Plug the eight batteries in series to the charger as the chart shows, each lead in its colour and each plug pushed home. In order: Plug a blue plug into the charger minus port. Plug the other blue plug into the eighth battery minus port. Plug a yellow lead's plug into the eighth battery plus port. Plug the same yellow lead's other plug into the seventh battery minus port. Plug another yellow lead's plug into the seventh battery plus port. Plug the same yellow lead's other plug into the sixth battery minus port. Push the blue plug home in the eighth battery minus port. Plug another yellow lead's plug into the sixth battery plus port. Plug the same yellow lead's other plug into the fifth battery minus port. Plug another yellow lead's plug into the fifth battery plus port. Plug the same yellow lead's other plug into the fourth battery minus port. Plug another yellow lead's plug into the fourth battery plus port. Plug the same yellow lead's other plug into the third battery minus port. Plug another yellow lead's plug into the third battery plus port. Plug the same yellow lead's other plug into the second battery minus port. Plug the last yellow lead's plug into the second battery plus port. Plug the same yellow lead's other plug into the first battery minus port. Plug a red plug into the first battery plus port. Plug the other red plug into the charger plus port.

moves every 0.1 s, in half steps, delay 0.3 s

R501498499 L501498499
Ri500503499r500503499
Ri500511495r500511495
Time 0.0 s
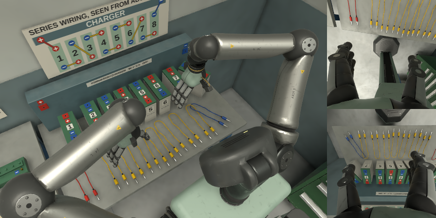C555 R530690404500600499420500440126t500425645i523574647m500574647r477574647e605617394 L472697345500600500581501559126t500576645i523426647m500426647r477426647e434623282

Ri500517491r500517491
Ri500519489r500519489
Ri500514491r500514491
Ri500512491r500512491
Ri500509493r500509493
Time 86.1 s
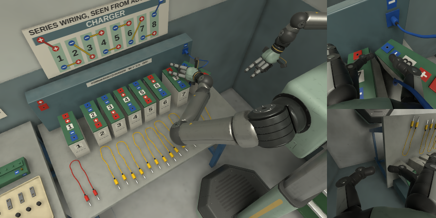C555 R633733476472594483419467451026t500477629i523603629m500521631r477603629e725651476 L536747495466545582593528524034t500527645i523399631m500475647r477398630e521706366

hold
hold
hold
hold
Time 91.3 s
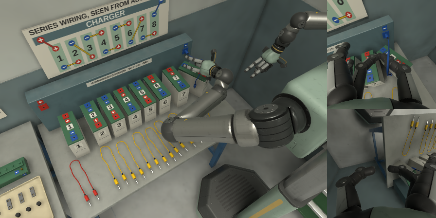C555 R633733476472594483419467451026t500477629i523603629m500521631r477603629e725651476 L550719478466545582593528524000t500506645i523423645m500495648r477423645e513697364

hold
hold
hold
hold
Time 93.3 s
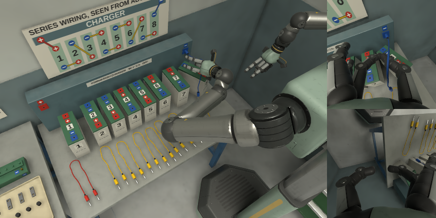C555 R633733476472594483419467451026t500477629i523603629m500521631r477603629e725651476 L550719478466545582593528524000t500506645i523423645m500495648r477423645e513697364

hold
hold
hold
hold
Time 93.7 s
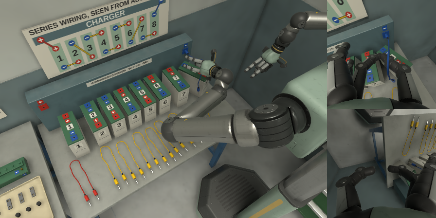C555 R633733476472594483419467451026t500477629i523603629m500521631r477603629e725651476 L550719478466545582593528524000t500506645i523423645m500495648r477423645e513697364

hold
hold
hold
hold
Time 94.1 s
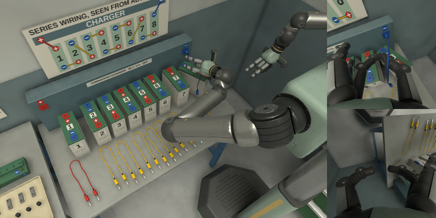C555 R633733476472594483419467451026t500477629i523603629m500521631r477603629e725651476 L550719478466545582593528524000t500506645i523423645m500495648r477423645e513697364

hold
hold
hold
hold
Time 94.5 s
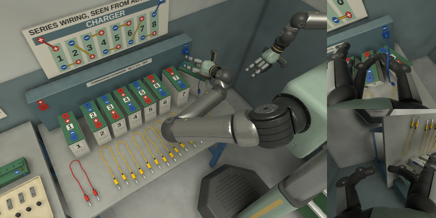C555 R633733476472594483419467451026t500477629i523603629m500521631r477603629e725651476 L550719478466545582593528524000t500506645i523423645m500495648r477423645e513697364

hold
hold
hold
hold
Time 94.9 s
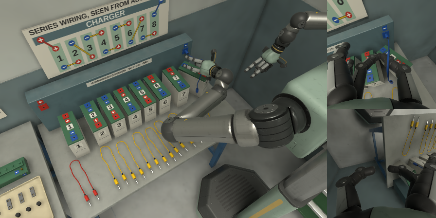C555 R633733476472594483419467451026t500477629i523603629m500521631r477603629e725651476 L550719478466545582593528524000t500506645i523423645m500495648r477423645e513697364

hold
hold
hold
hold
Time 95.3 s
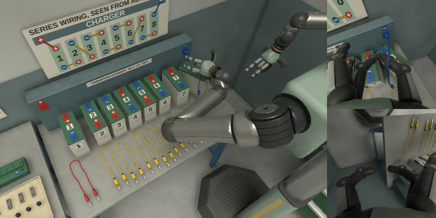C555 R633733476472594483419467451026t500477629i523603629m500521631r477603629e725651476 L550719478466545582593528524000t500506645i523423645m500495648r477423645e513697364

hold
hold
hold
hold
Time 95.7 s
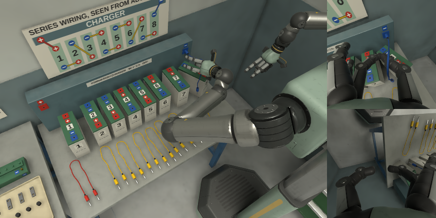C555 R633733476472594483419467451026t500477629i523603629m500521631r477603629e725651476 L550719478466545582593528524000t500506645i523423645m500495648r477423645e513697364

hold
hold
hold
hold
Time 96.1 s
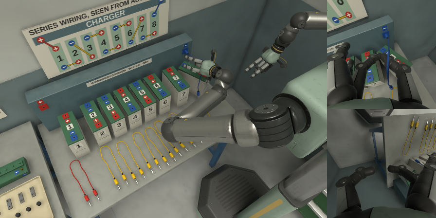C555 R633733476472594483419467451026t500477629i523603629m500521631r477603629e725651476 L550719478466545582593528524000t500506645i523423645m500495648r477423645e513697364

hold
hold
hold
hold
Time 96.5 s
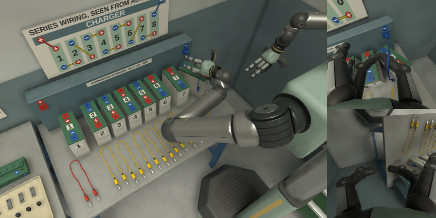C555 R633733476472594483419467451026t500477629i523603629m500521631r477603629e725651476 L550719478466545582593528524000t500506645i523423645m500495648r477423645e513697364

hold
hold
hold
hold
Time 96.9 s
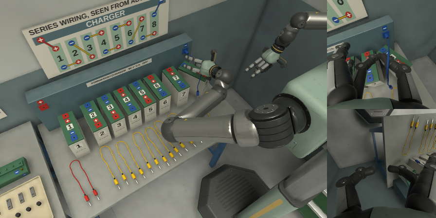C555 R633733476472594483419467451026t500477629i523603629m500521631r477603629e725651476 L550719478466545582593528524000t500506645i523423645m500495648r477423645e513697364

hold
hold
hold
hold
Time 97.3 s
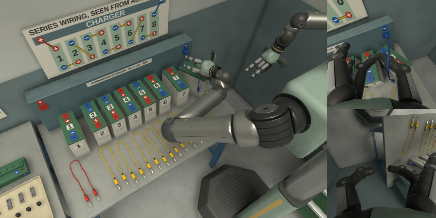C555 R633733476472594483419467451026t500477629i523603629m500521631r477603629e725651476 L550719478466545582593528524000t500506645i523423645m500495648r477423645e513697364

hold
hold
hold
hold
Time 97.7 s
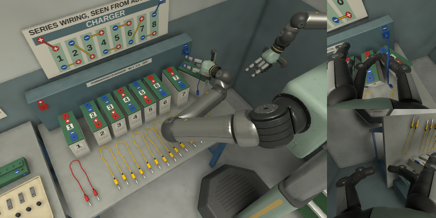C555 R633733476472594483419467451026t500477629i523603629m500521631r477603629e725651476 L550719478466545582593528524000t500506645i523423645m500495648r477423645e513697364

hold
hold
hold
hold
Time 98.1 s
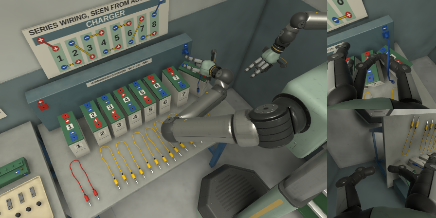C555 R633733476472594483419467451026t500477629i523603629m500521631r477603629e725651476 L550719478466545582593528524000t500506645i523423645m500495648r477423645e513697364

hold
hold
hold
hold
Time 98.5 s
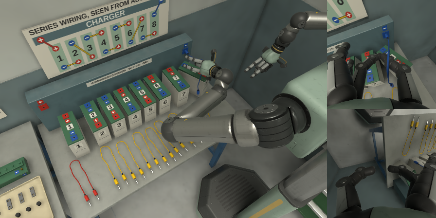C555 R633733476472594483419467451026t500477629i523603629m500521631r477603629e725651476 L550719478466545582593528524000t500506645i523423645m500495648r477423645e513697364

hold
hold
hold
hold
